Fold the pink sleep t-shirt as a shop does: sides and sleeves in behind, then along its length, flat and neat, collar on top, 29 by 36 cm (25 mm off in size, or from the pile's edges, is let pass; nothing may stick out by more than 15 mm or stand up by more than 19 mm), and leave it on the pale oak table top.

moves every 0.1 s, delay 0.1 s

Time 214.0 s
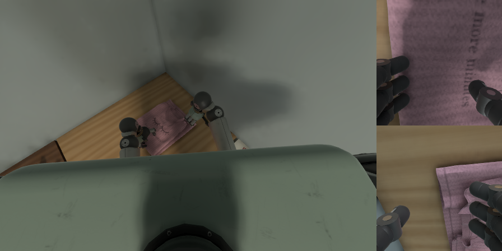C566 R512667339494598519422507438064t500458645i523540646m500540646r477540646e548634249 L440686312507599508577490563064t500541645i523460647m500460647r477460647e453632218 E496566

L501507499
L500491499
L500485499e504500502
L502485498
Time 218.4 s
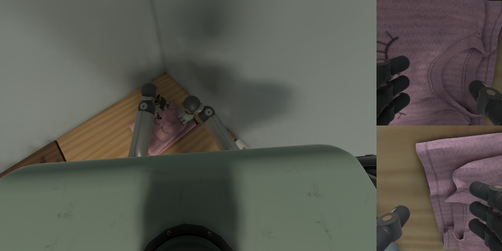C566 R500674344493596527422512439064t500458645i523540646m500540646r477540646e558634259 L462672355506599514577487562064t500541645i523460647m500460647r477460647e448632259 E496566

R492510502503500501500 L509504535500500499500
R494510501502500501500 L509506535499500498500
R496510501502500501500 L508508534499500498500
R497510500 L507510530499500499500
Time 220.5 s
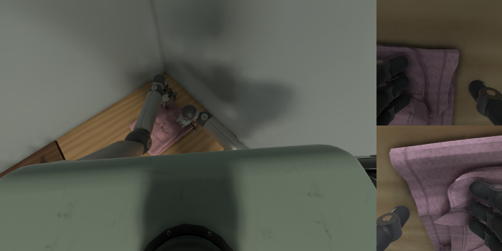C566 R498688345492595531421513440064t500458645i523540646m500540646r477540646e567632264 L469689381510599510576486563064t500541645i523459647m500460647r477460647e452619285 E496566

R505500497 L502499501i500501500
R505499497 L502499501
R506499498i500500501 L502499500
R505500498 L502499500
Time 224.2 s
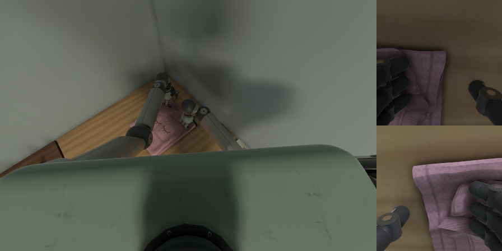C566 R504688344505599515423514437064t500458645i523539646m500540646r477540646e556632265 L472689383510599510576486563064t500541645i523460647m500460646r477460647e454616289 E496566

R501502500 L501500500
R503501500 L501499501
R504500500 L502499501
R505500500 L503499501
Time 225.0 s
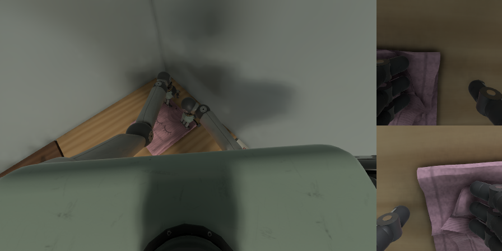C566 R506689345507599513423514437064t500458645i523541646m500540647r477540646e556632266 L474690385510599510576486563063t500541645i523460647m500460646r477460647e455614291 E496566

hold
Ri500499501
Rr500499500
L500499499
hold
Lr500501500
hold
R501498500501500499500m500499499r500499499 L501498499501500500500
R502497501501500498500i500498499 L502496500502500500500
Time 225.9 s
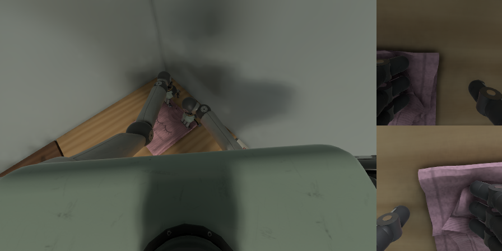C566 R507689345507599513423514437064t500458645i523541647m500540647r477540647e556632266 L474690386510599510576486563063t500541645i523460647m500460646r477460647e455614291 E496566

R504497502501500498500 L503496501503500500500
R505498503502500498500 L504497501503500500500
R505498504i500501500m500501500r500501500 L504499501503500500500
R506499504501500499500i500501500 L505498502503500500500
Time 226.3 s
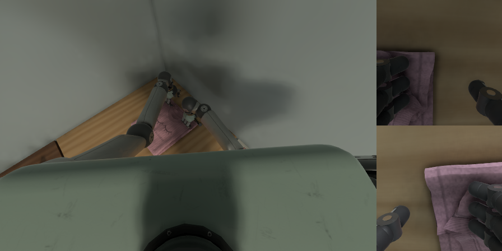C566 R508688346510598515424517438063t500458645i523539646m500539646r477539646e558632267 L476688386510599514576484562063t500541645i523460647m500460646r477460647e455615290 E496566

R507499505500500498500 L506498503
R507499505 L506499503502500500500
R506499505500500499500 L505499503
R505498504 L504498502
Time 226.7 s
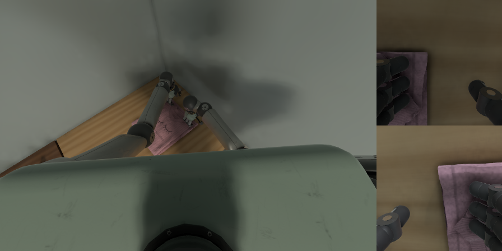C566 R511688349512598515424519438064t500458645i523540646m500540646r477540646e558631269 L478688388510598517577482562063t500541645i523460647m500460646r477460647e456615290 E496566

R504493502 L503491502
R502489501 L502485501
R501486499 L499481500
R501485498 L496480499
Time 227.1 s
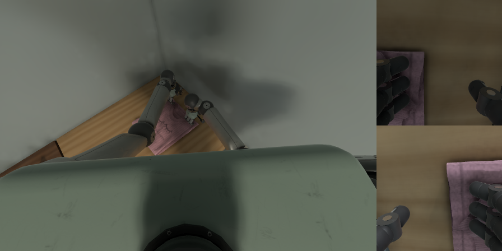C566 R513686350512598515424519438064t500458645i523540646m500540646r477540646e558631269 L479685389510598517576481562063t500541645i523460647m500460646r477460647e457614290 E496566

R501484496501500501500 L491479498500500502500
R501484494501500503500 L486480496500500504500
R501484492502500504500 L483484494500500504500
R502484490502500505500 L481487493499499503500
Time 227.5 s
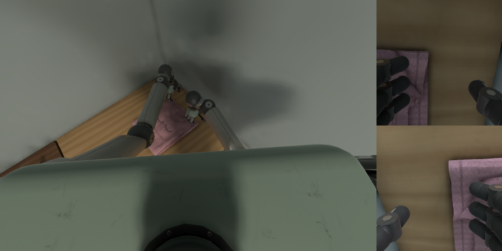C566 R513679349510598516424518438064t500458645i523540646m500540646r477540646e556632265 L476677389507598518577484562063t500541645i523460647m500460646r477460647e455616289 E496566

R503486489502500505500 L480492492498499503500
R503488489502500505500 L482496491498500503500
R504490488502500505500 L481498490498500503500
R504491488502500504500 L481497488498500502500
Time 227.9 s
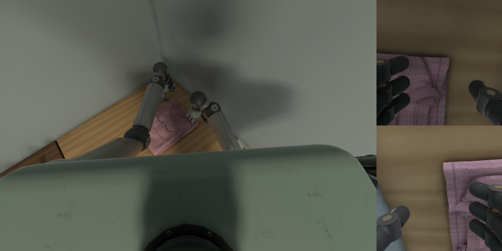C566 R514673345502598519423514438064t500458645i523540646m500540646r477540646e554634257 L468673386502599516577488563063t500541645i523460647m500460646r477460647e451618287 E496566

R504491487501499504500 L481497487498500502500
R504492487501499504500 L482499488498500502500
R504495488501500503500 L483499489498499502500
R504496490500500502500 L486499490
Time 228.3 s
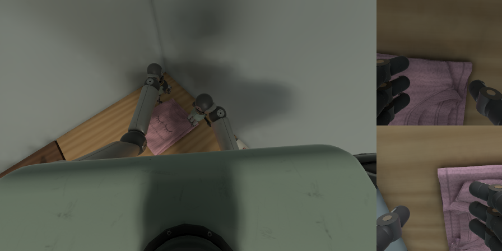C566 R516669339495598522422510438064t500458645i523540646m500540646r477540646e552635246 L458673381499599512577493563063t500541645i523460647m500460646r477460647e446621283 E496566

R503497494 L492500493499500501500
L498499497
hold
R500500499
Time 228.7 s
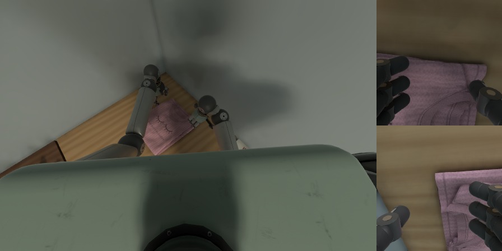C566 R517668337493597521422508438064t500458645i523540646m500540646r477540646e550635244 L455673379498599511577495563063t500541645i523460647m500460646r477460647e445622282 E496566

L500499499500501500500
L500499498500505500500
L501500498499509501500
L502500498499511501500
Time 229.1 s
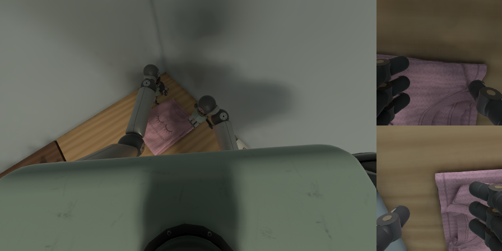C566 R517669337494598521422508438064t500458645i523540646m500540646r477540646e550635244 L455673378498599511579495561063t500541645i523460647m500460646r477460647e445622282 E496566

L502500498499513501500
L502501497498514500500
L502501497498515500500
L502500497499515501500
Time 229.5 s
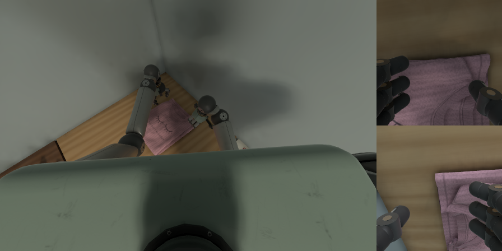C566 R517669337494598521422509438064t500458645i523540646m500540646r477540646e550635244 L456673378499600509591497542063t500541645i523460647m500460646r477460647e446622282 E496566

L502500496499516501500
L502501496499517501500
L503502496499517501500
L503502496499518501500
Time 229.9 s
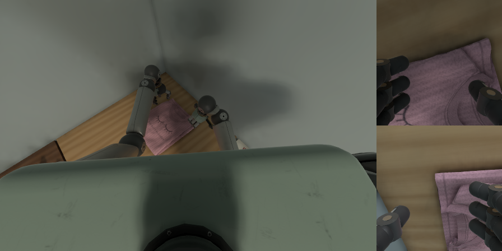C566 R517669337494598521422509438064t500458645i523540646m500540646r477540646e550635244 L457674376499600507598499518063t500541645i523460647m500460646r477460647e446622282 E496566

L503502496498518500500
L502502496498518500500
L503502496499518500500
L503502495499518500500
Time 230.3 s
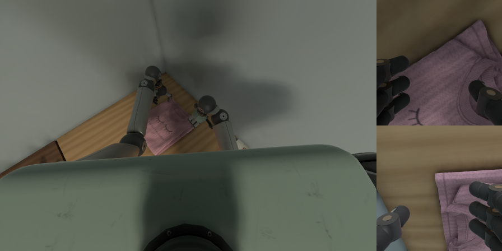C566 R517669337494598521422509438064t500458645i523540646m500540646r477540646e550635244 L458675375500600505600500494063t500541645i523460647m500460646r477460647e447621283 E496566

L503502495499517500500
L503503496499517500500e500496506
L503503496499517500500
L503503496499516499500
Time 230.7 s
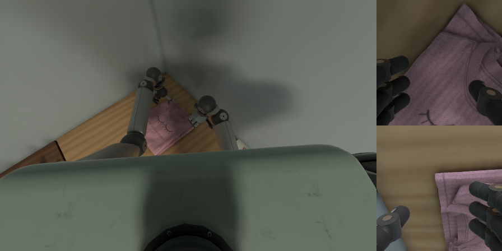C566 R517669337494598521422509438064t500458645i523540646m500540646r477540646e550635244 L459677374501600503595500468063t500541645i523460647m500460646r477460647e447621283 E496566

L503504495499515499500
L503503496499515500500
L503503496498514500500
L503503496498513499500
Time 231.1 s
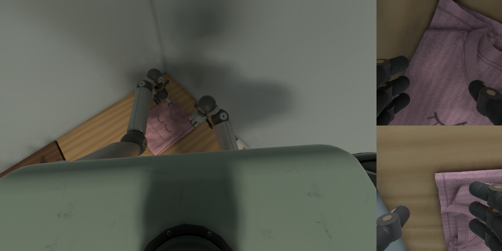C566 R517669337494598521422509438064t500458645i523540646m500540646r477540646e550635244 L461679372502600501584499446063t500541645i523460647m500460646r477460647e448621284 E496566

L502503496499512499500
L502503497499512500500
L502503497499511500500
L502502496499509499500
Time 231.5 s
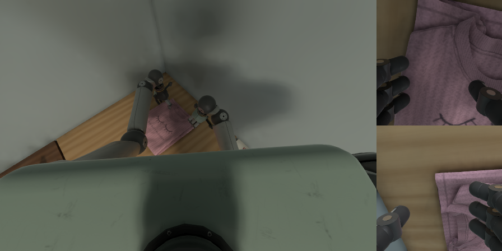C566 R517669337494598521422509438064t500458645i523540646m500540646r477540646e550635244 L462680371503600498572497431063t500541645i523460647m500460646r477460647e448620285 E496566

L502502496499507499500
L501505498499505500500
L500507499
L500509499
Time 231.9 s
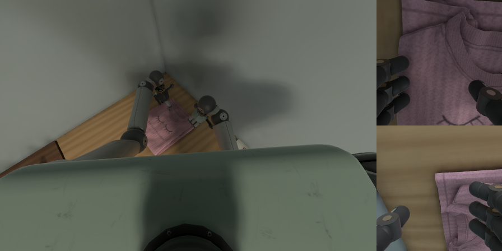C566 R517669337494598521422509438064t500458645i523540646m500540646r477540646e550635244 L463683370503600496564495423063t500541645i523460647m500460646r477460647e447619286 E496566

L500511499
L500512499
L500511499
L500510499
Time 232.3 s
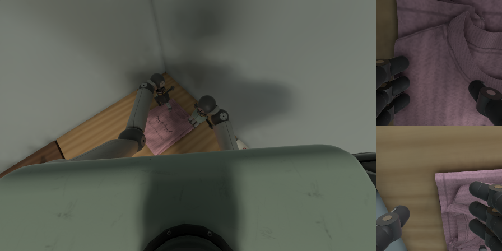C566 R517669337494598521422509438064t500458645i523540646m500540646r477540646e550635244 L463688370503600496564495423063t500541645i523460647m500460646r477460647e445619287 E496566

L500508499
L500504499
hold
Lr500499500
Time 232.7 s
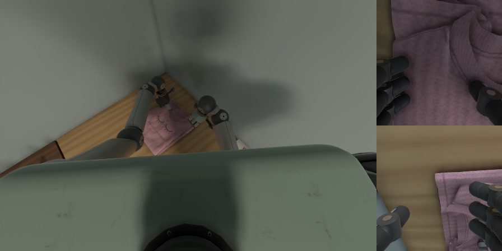C566 R517669337494598521422509438064t500458645i523540646m500540646r477540646e550635244 L462691370503600496564495423063t500541645i523460647m500460646r477461646e445619287 E496566

hold
hold
L500493499
L500486499
L501482499
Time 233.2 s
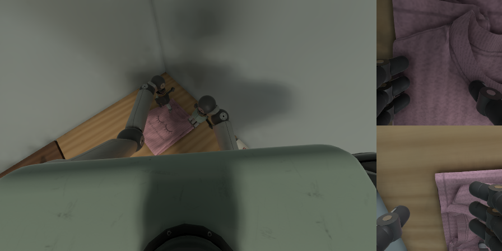C566 R517669337494598521422509438064t500458645i523540646m500540646r477540646e550635244 L463688370503600496564495423063t500541645i523460647m500460646r477460646e446619287 E496566

L499482497
L490488491
L481494484
L476497481
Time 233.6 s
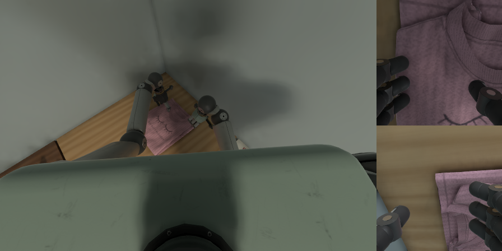C566 R517669337494598521422508438064t500458645i523540646m500540646r477540646e550635244 L458683366503600496564495423063t500541645i523460647m500460646r477460646e447622282 E496566

L476498480
L481499484
L486500488e499503495
L493504493e496501500
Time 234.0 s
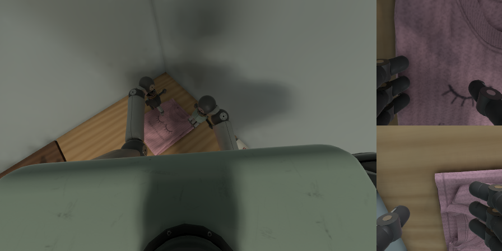C566 R517669337494598521422509438064t500458645i523540646m500540646r477540646e550635245 L450683360503600496564495423063t500541645i523460647m500460646r477460646e447625277 E496566

L498511497
L500518499
L500518499
L500506499
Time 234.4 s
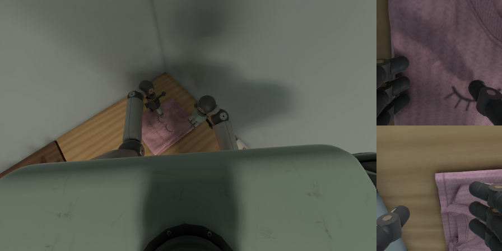C566 R517669337494598521422509438064t500458645i523540646m500540646r477540646e550635244 L449689359503600496564495423063t500541645i523460647m500460646r477460646e443625276 E496566

L500490499
L501483499
L500483497
L491488491
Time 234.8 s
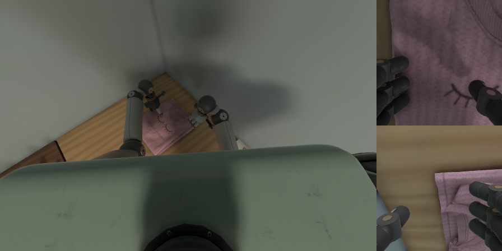C566 R517669337494598521422509438064t500458645i523540646m500540646r477540646e550635244 L449685359503600496564495423063t500541645i523460647m500460646r477460646e445625276 E496566

L482494485
L476497481
L476498480
L480498483
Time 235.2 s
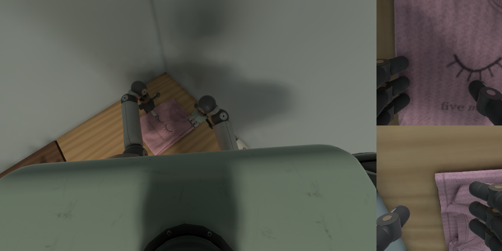C566 R517669337494598521422509438064t500458645i523540646m500540646r477540646e550635244 L441683353503600496564495423063t500541645i523460647m500460646r477460646e448627272 E496566

L486499488
L493505493
L498511498
L500517499
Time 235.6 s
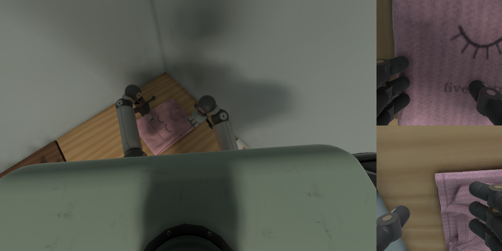C566 R517669337494598521422509438064t500458645i523540646m500540646r477540646e550635245 L436684349503600496564495423063t500541645i523460647m500460646r477460646e449629268 E496566

L500519499
L500506499
L501490499
L501483499m500499501
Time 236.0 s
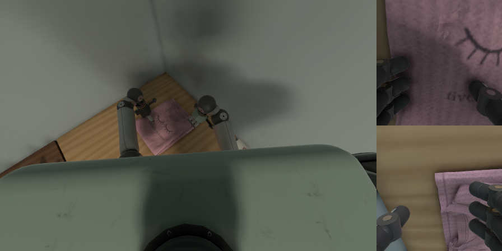C566 R517669337494598521422509438064t500458645i523540646m500540646r477540646e551635244 L436689349503600496564495423063t500541645i523460647m500461646r477460646e444629267 E496566

L499483498
L491488491e509499502
L483494484
L477497480
